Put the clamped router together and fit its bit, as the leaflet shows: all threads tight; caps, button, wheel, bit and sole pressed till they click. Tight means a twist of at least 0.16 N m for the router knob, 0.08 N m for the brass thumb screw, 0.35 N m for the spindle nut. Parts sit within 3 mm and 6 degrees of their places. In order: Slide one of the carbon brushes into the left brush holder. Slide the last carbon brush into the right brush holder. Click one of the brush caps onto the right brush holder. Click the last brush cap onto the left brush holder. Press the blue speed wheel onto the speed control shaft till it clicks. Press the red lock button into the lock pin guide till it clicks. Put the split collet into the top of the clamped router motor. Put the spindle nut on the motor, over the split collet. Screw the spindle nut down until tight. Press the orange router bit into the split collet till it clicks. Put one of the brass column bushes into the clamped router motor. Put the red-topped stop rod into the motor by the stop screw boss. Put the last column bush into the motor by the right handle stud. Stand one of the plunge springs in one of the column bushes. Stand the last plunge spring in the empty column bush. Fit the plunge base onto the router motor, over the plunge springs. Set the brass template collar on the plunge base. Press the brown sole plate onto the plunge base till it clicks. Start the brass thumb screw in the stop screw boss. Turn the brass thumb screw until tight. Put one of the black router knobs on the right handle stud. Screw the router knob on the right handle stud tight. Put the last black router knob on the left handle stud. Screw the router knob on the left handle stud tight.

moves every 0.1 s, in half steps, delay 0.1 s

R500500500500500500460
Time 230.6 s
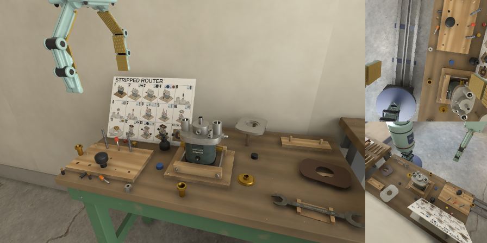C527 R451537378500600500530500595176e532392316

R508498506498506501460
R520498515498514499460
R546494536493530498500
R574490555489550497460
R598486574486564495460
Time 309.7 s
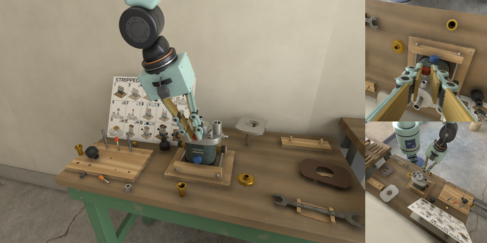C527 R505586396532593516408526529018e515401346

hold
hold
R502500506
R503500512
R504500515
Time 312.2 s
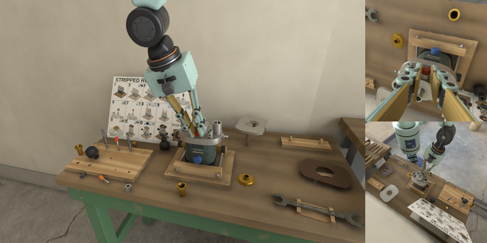C527 R507587401531593518408525530018e516402348

R499500496499500498500
hold
hold
R499500498498500501513
R500500500498500501500
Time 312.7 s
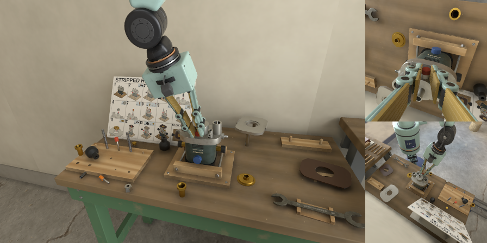C527 R507587401532593517408526530020e516402348

hold
hold
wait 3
R498490499
R495482497
R492474494
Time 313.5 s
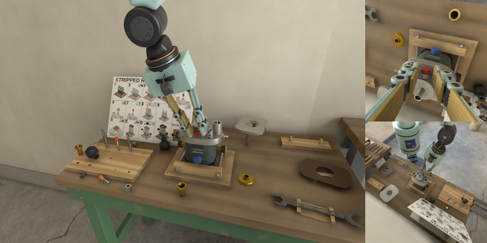C527 R506584401532593517408526529032e516401347

R486472495
R474480494
R455496495499500502497
R425514497497498503500
R400526495495500505500
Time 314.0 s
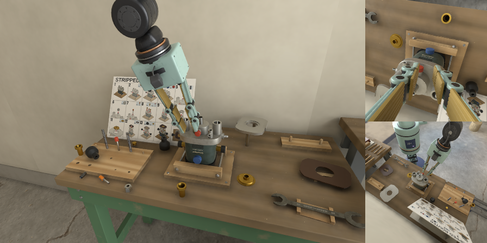C527 R497582400530594516407525529029e513400344

R383536495494500508500
R379540496494500510500
R375544497495500512500
R373546498493500514500
R375546497494500516500
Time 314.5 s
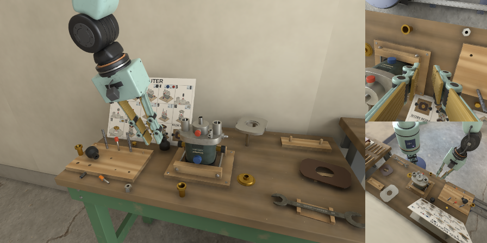C527 R465592398525596511406521528029e496414346

R377546497494500516500
R375548497496500516500
R376550499496502517500
R377550497494502518500
R378548499495502520500
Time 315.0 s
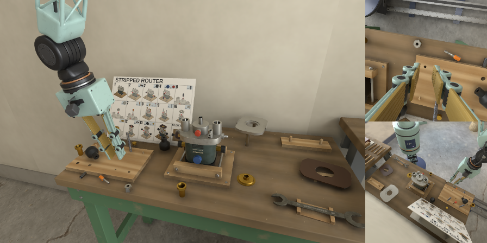C527 R432605397516599505405514529029e480431348

R378548499495502520500
R382548498495502520500
R394544498497502519500
R413534500496500517500
R438522501498500515500
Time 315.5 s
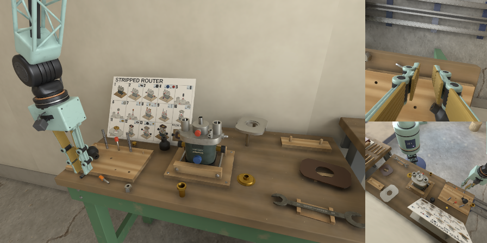C527 R404616396505600500405504530029e469447350

R463516501
R484506500
hold
hold
hold
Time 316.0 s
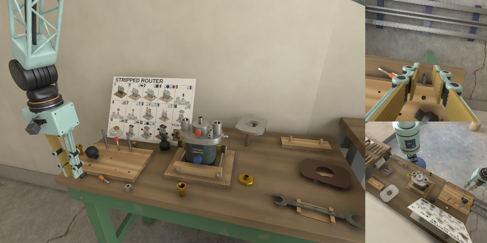C527 R399618397501600500405501530029e468450351

R502510508501498502500
R505520513501496502500
R506534515
R504538514498498501500
R502532508
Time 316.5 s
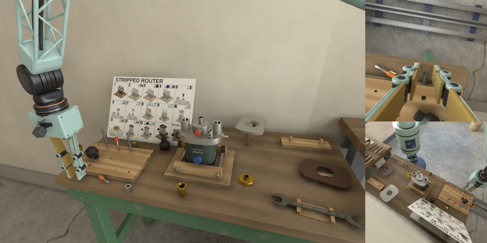C527 R400624399500600500404500528029e467454354

R501520504501500502471
hold
R500504500
hold
hold
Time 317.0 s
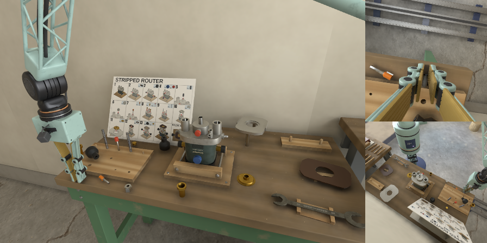C527 R400627400499600500404499528011e467456354

hold
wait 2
R498490501
R494480500
R491472496
R491470496499498498500
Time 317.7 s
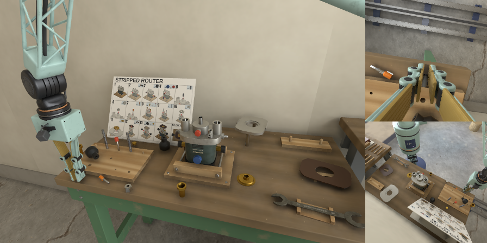C527 R399623399499600500404499528010e467453353

R506464500502490493500
R528458503505478486500
R559452503509462477500
R584446505510450468500
R599442506513442462500
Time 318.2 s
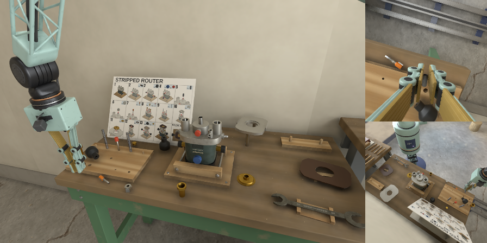C527 R406613400509599505401508508010e470445349

R605444506514438457500
R605446508513438455500
R603446508513438455500
R603448508509438456500
R603450508509440454500
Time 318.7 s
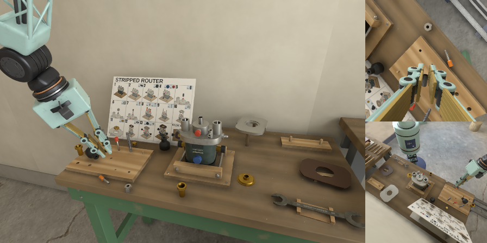C527 R434599402531591527419540457010e474431339

R603452508508442450500
R599452507507444447500
R595454507506448445500
R591458508506452443500
R589462508507456438500
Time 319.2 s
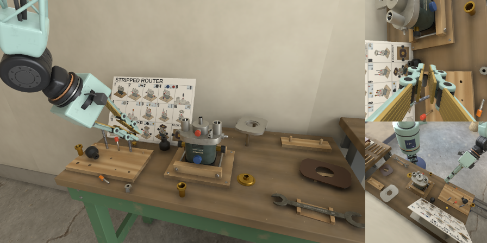C527 R460586404545573551473566430010e476424331

R584462507508460434500
R578464507510462433500
R574468506511464431500
R573470504511466431500
R571470504511468431500
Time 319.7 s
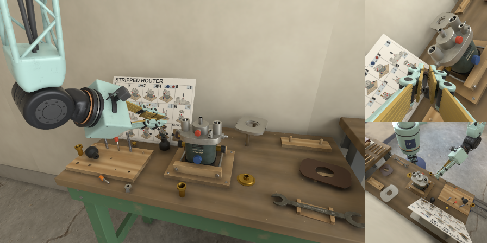C527 R483576406554538576543565437010e468431328

R570472507511468431500
R570474507509470430500
R571476504505470431500
R571480504501472434500
R567488503500474442500
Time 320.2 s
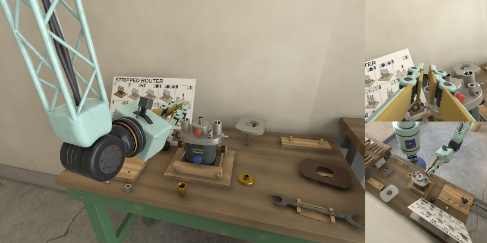C527 R499570407542508590585531457010e460446334

R559496503498480451500
R542506504495488466500
R525514502497496480500
R510512499
R502506499499502498500
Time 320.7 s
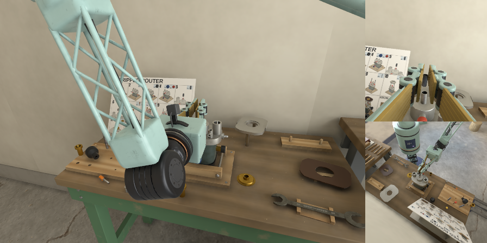C527 R510570408530499595595501470010e458457342

hold
hold
R500506500
R501510502
R501514502
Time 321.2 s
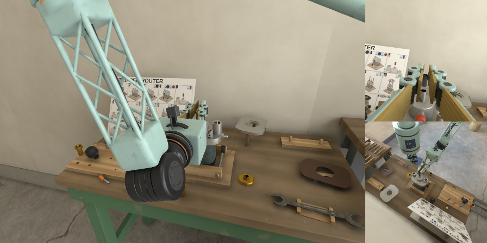C527 R510571408530500595595500470010e458457342

R502512499
R500510500
R500508500
hold
hold
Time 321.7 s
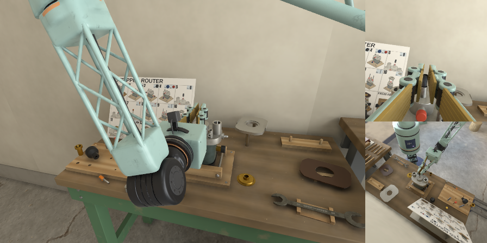C527 R510574408530499595595500470010e457460343

hold
R500504500
R500510500
R500516500
R500518500
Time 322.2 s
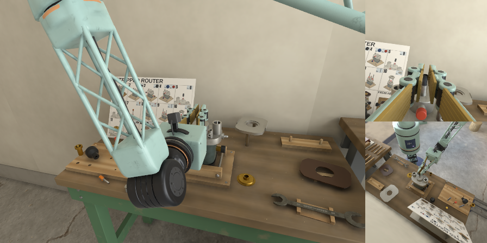C527 R511576408531500595595500469010e456462343

R500514500
R500510500
hold
hold
hold
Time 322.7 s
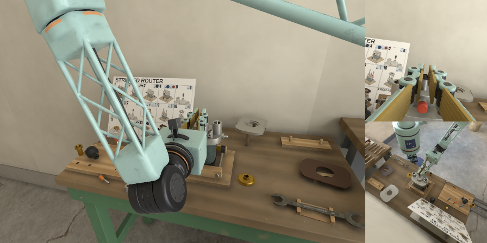C527 R511578408530500595595500470010e455465344

R500500500500498500513
hold
hold
hold
hold
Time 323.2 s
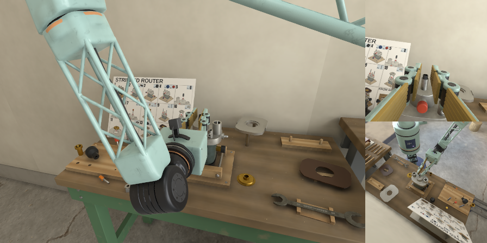C527 R511578408530500596596500470024e455465344

hold
R498500492
R495500483
R491500473
R488500468500502500500
R480500464500508508500
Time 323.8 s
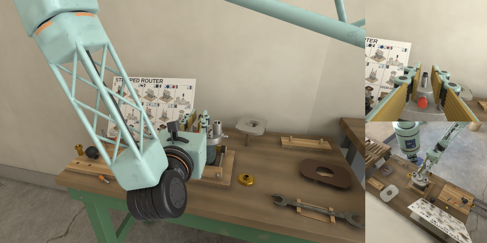C527 R509578402530500595595501470024e452466338

R472500464499516519516
R465500468497530536500
R459500476492540550500
R456500482486542559500
R458502488483540562500
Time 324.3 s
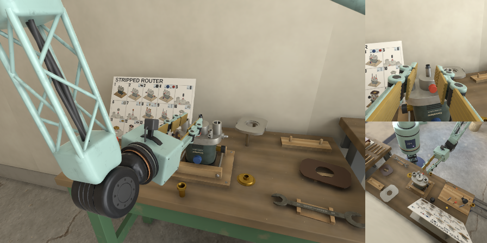C527 R500578395551516584579529446040e456446324

R460502490481538563500
R461502492479536561500
R460500490479536563500
R458500490479536563500
R456500489479538563500
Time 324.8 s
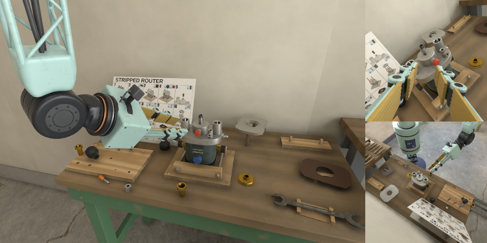C527 R489579392556557560533551420040e477419325

R451500488481540561500
R447502487482544558500
R443506486482546556500
R439518487481550554500
R434534484480554551500
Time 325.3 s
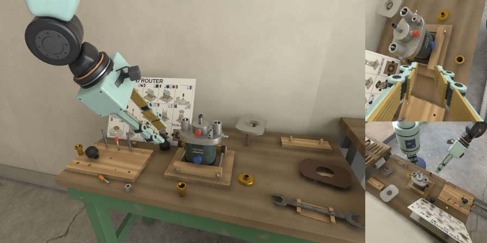C527 R474581388537588530474541413040e495406330

R431560483479554547500
R430582483480554544500
R434600486482554542500
R439610487485550539500
R451604488490540532500
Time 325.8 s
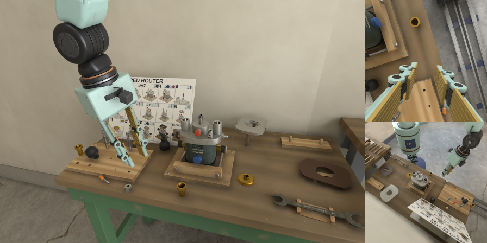C527 R456602384512599505426512434040e492416344

R464588489492530525500
R478560493494520518500
R489538497497512511500
R495518497
hold
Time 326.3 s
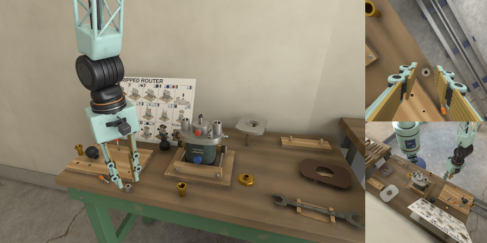C527 R450617382501600500415501448040e488425351

hold
hold
R497510505500502500500
R495522512500504500500
R493536514
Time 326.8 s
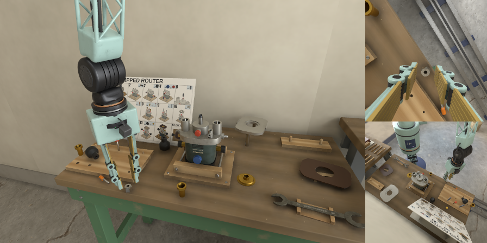C527 R449619383500600500414500449040e487427353

R495542512501502502500
R497536505
R499524502501500502474
R500508500
hold
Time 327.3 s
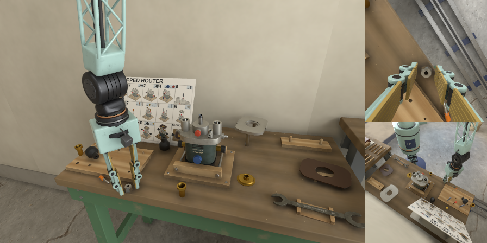C527 R448627385499600500414499449035e484433356

hold
hold
hold
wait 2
R500490500500500500490
R500480500
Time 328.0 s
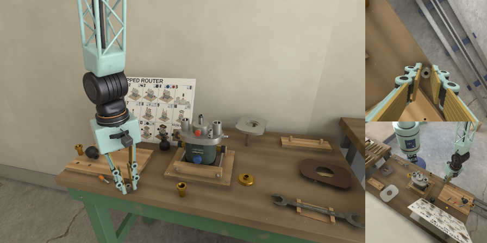C527 R448626385499600500414499449021e485432356

R500470500
R500466500
R504458501
R509448504500502500500
R517426508502504501500
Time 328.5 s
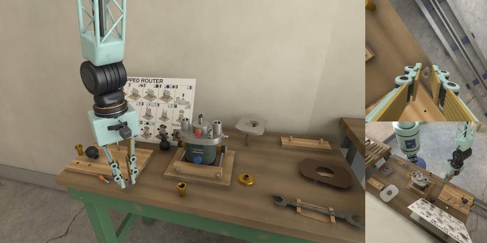C527 R449617385499600500414499449021e489424352

R526402512503504503500
R535384516505504505500
R539380517505504505500
R542380518505504505500
R547382523505506505500
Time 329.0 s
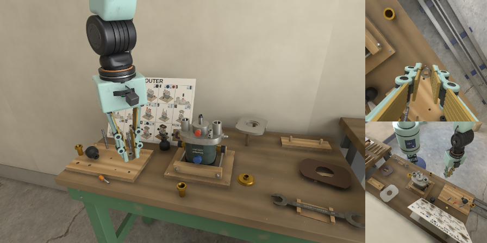C527 R458586389493600506412496453021e510402342

R556390527505508503500
R568398532505510503500
R587422540502512499500
R603446546499514496500
R612476552496516493500
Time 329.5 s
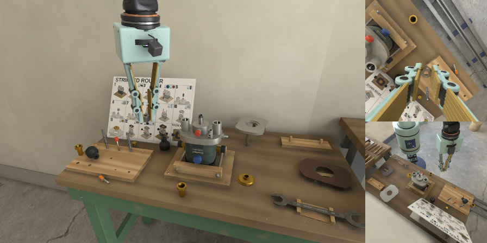C527 R478563398490599510408494461021e534386335

R617492552494516491500
R619504554494518491500
R616508551493518489500
R595526541493514489500
R568542530493510489500
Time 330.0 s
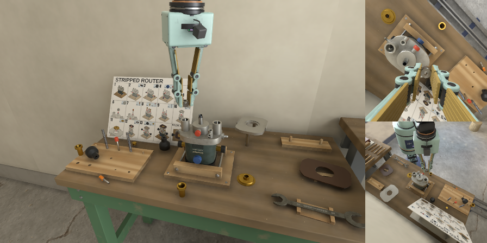C527 R505562410494600504403495474021e547386344

R536546518495506489500
R516534506496504493500
R502520501
hold
hold
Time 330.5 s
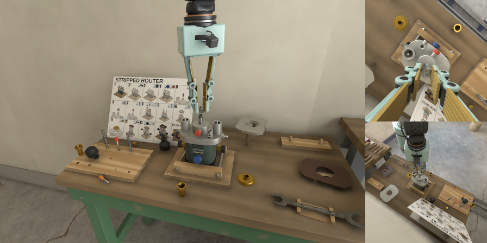C527 R512571413499600500402499479021e545391351

hold
R500512500499498498500
R498522501
R498522501
R500514500
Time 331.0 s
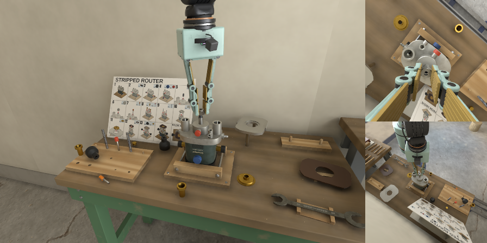C527 R512574413500600500403500478021e543392354

R500510500
R500512500
hold
hold
R500504500500534500500
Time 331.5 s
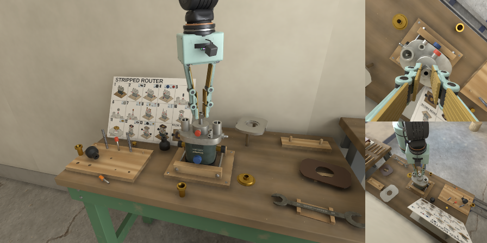C527 R512576413500600500403500478021e543393354

R500504500500568500500
R500504500500582500500
R500504500500582500500
R500504500500582500500
R500504500500582500500
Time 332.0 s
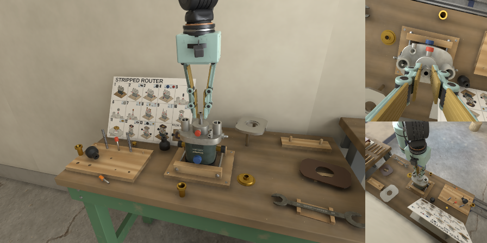C527 R512576413500600500407500538021e543393354

R500504500500584500500
R500504500500584500500
R500504500500584500500
R500504500500586500500
R500504500500588500500
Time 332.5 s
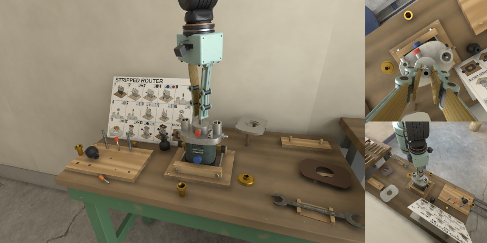C527 R512576413500600500467500594021e543393355

R500504500500586500500
R500504500500586500500
R500504500500586500500
R500504500500586500500
R500504500500586500500
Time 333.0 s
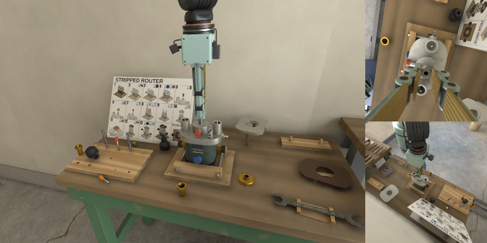C527 R512576413500600500543500590021e543393355

R500504500500586500500
R502504499500586500500
R502504499500586500500
R502504499500586500500
R500504500500584500500
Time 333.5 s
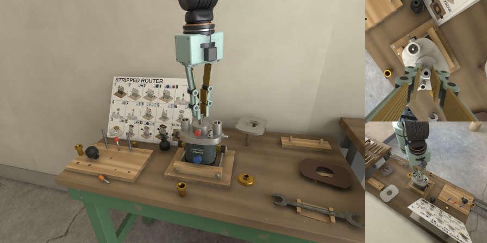C527 R512576413500600500594500534021e543393355

R500504500500582500500
R500504500500582500500
R502504499500582500500
R502504499500582500500
R500504500500582500500
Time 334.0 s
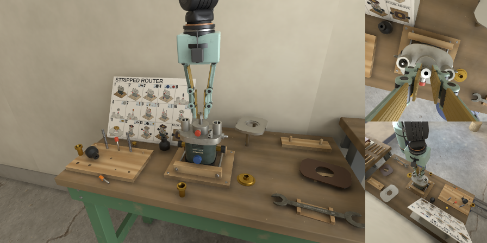C527 R512576413500600500592500460021e543393355

R500504500500584500500
R499504498500584500500
R499504498500582500500
R500504500500582500500
R500504500500582500500
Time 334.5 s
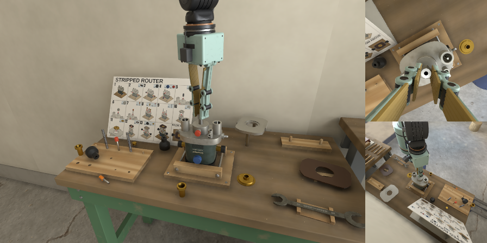C527 R512576413500600500540500408021e543393355

R500504500500582500500
R499504498500582500500
R499504498500584500500
R499504498500584500500
R500504500500582500500
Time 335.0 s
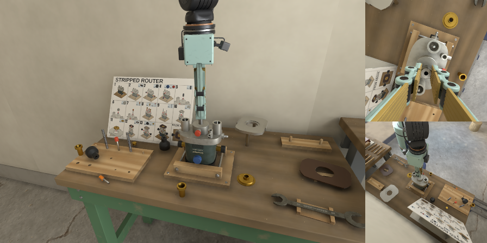C527 R512576413500600500466500406021e543393355

R500504500500582500500
R500504500500574500500
R500504500500546500500
hold
hold
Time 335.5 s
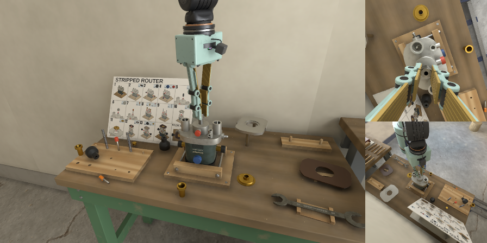C527 R512576413500600500425500434021e543393355

R500504500500500500512
R500502500
hold
hold
R500498500500494500500
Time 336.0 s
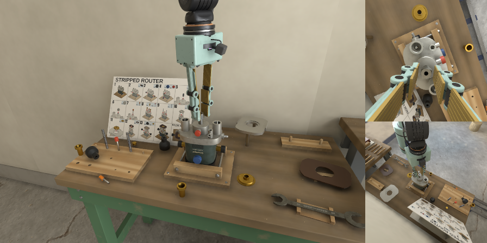C527 R512576413500600500425500434033e543393355

R498498501500466500500
R498500501500436500500
R500502500500422500500
R502500499500420500500
R500500500500418500500
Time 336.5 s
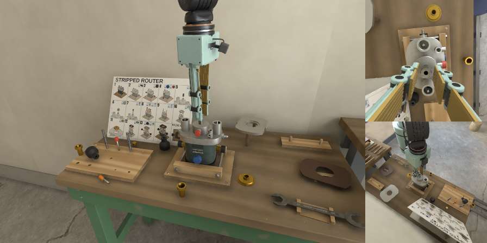C527 R512576413500600500462500407033e543393355

R500500500500418500500
R500500500500418500500
R500500500500418500500
R500500500500418500500
R500500500500418500500
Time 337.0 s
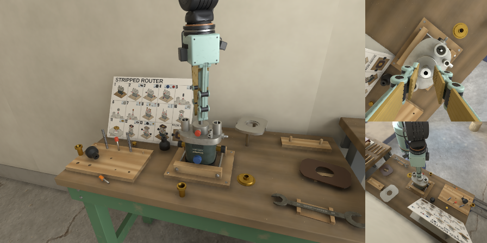C527 R512576413500600500537500407033e543393355

R500500500500418500500
R500500500500418500500
R500500500500418500500
R500500500500418500500
R500500500500418500500
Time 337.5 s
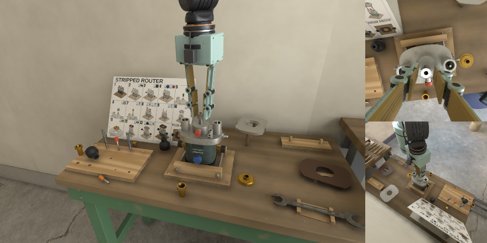C527 R512576413500600500594500465033e543393355

R500500500500418500500
R500500500500418500500
R500500500500418500500
R500500500500420500500
R500500500500418500500
